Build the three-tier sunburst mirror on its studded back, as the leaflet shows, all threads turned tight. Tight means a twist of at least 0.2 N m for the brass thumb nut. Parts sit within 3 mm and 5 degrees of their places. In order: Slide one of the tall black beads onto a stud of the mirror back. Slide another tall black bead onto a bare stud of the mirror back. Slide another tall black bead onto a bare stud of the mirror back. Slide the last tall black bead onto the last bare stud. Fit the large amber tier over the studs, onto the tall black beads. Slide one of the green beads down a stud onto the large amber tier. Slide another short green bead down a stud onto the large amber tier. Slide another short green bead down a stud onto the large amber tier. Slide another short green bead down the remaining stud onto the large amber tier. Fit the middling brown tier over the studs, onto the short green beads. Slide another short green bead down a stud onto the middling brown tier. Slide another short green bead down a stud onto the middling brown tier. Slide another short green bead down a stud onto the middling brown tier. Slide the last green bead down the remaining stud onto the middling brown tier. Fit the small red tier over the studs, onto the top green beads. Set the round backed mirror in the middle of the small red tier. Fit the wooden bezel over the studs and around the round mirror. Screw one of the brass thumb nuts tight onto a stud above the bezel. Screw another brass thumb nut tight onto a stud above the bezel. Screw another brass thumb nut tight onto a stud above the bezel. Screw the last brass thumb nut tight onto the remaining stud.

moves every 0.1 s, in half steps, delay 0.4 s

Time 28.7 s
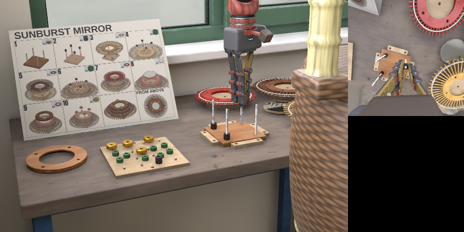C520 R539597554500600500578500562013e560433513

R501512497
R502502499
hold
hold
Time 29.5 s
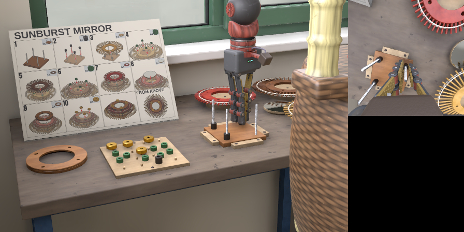C520 R539610553500600500578500562013e557443519

R502496499
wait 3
R501498497500500500515
R501500497
hold
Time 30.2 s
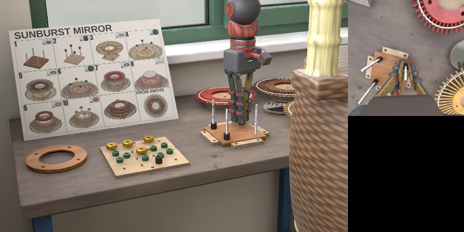C520 R539610554500600500578500562013e557443519

hold
R502498499
hold
hold
R502494499
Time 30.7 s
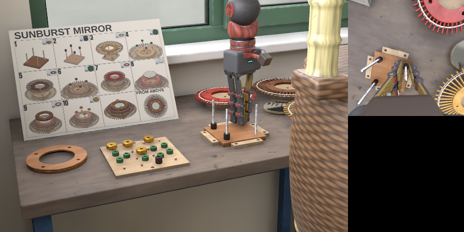C520 R539610553500600500578500562021e557443519

R502486499
R502472499
R502448499
R501426497
R501410496
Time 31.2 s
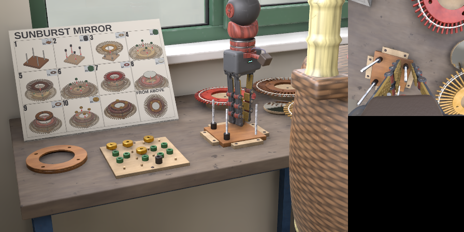C520 R539610553500600500578500562028e557443519

R496410489
R470434465
R442464436
R424488417
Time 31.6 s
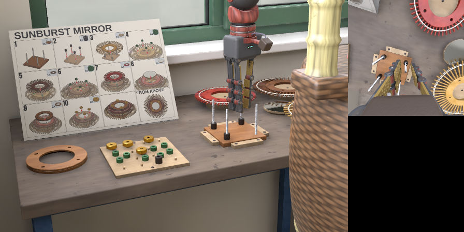C520 R538598553500600500578500562028e559436514

R418498415
R422502413
R424502413
R422500411
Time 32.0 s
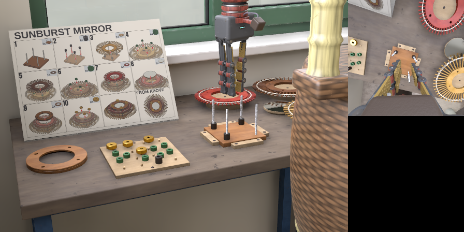C520 R533587547500600501578500562028e559426504

R420500412
R418500413
R418504415
R424516417
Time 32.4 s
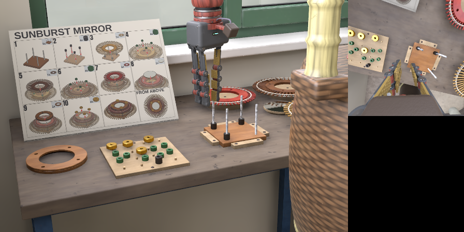C520 R514588527501600501578499562028e549425494

R432532423
R445556440
R463574457
R482576476
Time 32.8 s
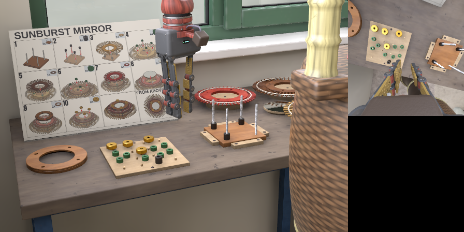C520 R497589510501600501578499562028e539426484

R494562489
R501544496
R503528497
R502512499
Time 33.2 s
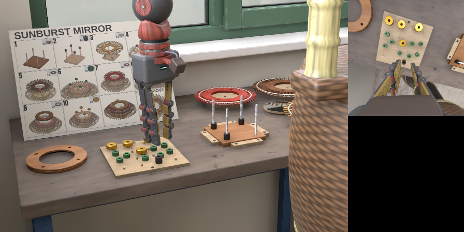C520 R487599499501600501578499562028e527435480

hold
R502498499
hold
R502498499500500500481
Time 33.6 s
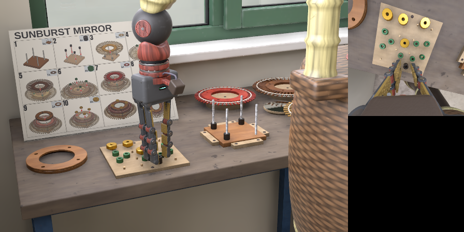C520 R486610498501600500578500562028e521443482

hold
hold
hold
hold
hold
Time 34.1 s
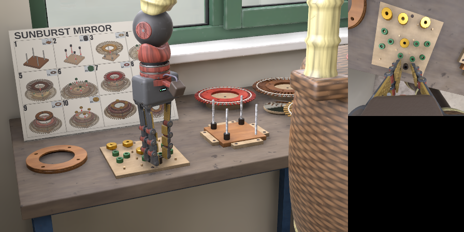C520 R486610498500600500578500562028e521443482

hold
hold
R501494497
R501484497
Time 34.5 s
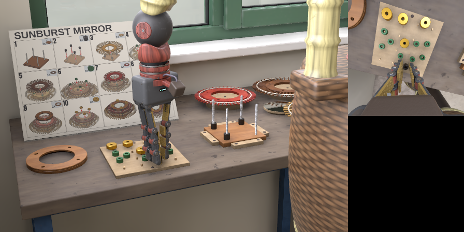C520 R486611498500600500578500562015e521443482

R502470499501500502496
R502448499501500502504
R506430500500500500500
R514410506
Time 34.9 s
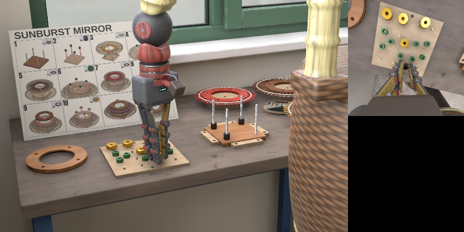C520 R486610498500600500578500562013e521443482

R528404516
R551416530
R575440544
R590468553
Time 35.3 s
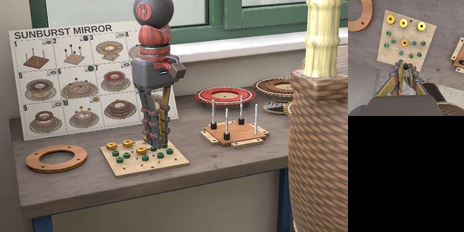C520 R486599498499600500578500562013e526436480

R596488558
R598498557
R597498555
R597498555
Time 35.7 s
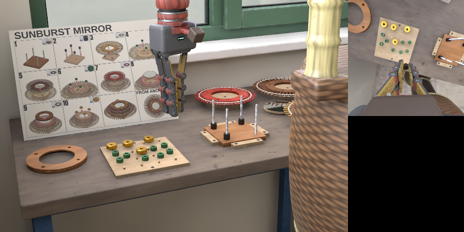C520 R498584505499600500578501562013e539423479

R600498557
R600498557
R598500557
R592504553
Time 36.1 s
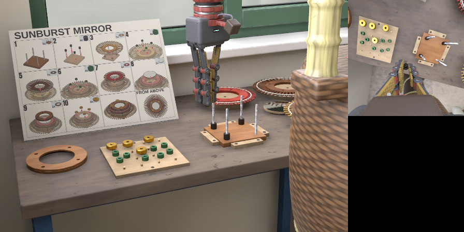C520 R517584517499600499578501562013e550420486

R582510546
R555520529
R528526514
R508520504
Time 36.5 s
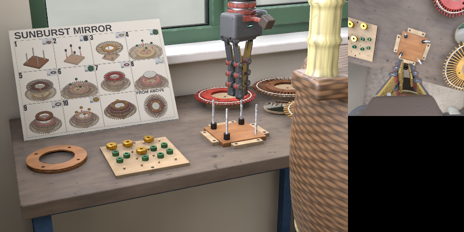C520 R534583528499600499578501562013e561419493

hold
hold
hold
hold
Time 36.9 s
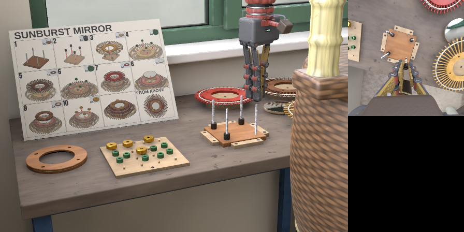C520 R545588535500600500578500562013e565421499

R504498499
R504498499
hold
hold
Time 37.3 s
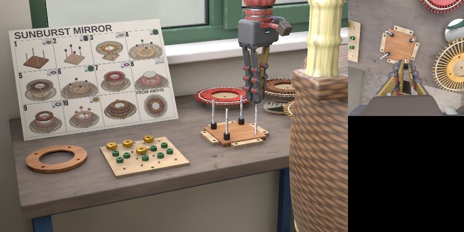C520 R545589535500600500578500562013e565422500

R503502497
R504510499
R504522499
R502532499
R502546499
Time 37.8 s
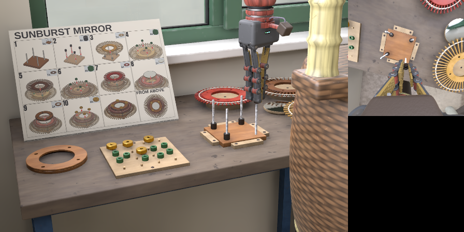C520 R546589535500600500578500562013e565422500

R502554499
R501560497
R501556497
R502542499
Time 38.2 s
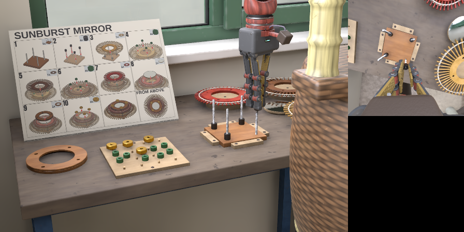C520 R546593535500600500578500562013e564426503

R504526499
R504510499
hold
hold
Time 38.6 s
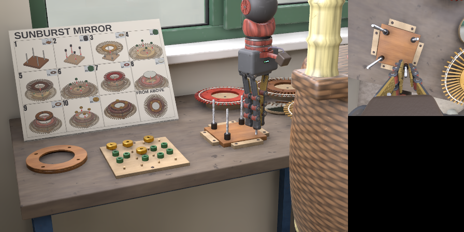C520 R546607535500600500578500562013e560436510

hold
R500498500
hold
R500496500
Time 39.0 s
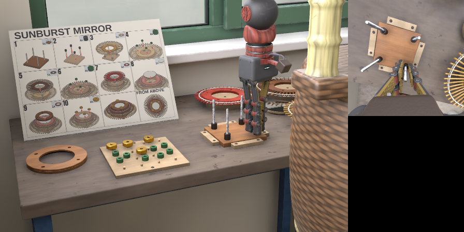C520 R546610535500600500578500562013e559439512

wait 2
R501498497500500500540
R501498497500502500540
R502498499500500500540
R502496499500498500540
R502496499500498500540
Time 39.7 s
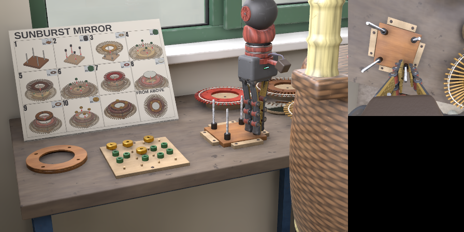C520 R546610535500600500578500562013e559439512

R501496497500500500540
R501498497500500500540
R502496499501500502540
R502488499501500502540
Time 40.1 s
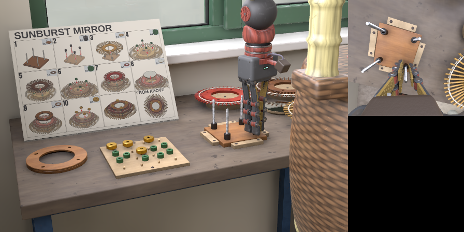C520 R546610535500600500578500562018e558439512

R504476499500500500540
R502456499500500500540
R501438497500500500534
R503422497
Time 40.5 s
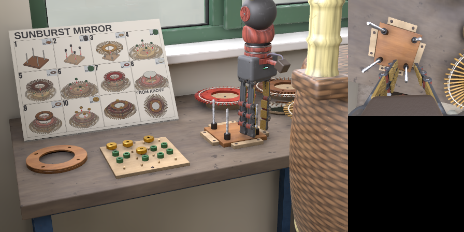C520 R545610535500600500578500562051e558439512

R508416499
R528430516500504500500
R554452531500510500500
R577478545497516499500
